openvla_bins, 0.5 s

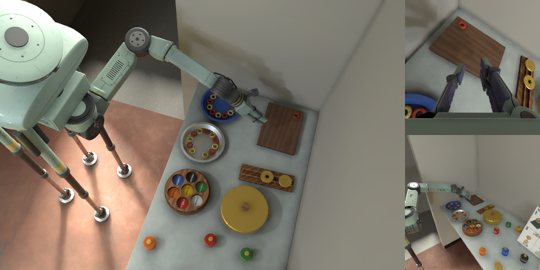R 242 -76 1583, 68 42 60, 13 73 -67, 33. Base. Camera 1473, 1 -44 -90

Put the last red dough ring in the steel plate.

213 109 143 134 107 75 71 128 128 128
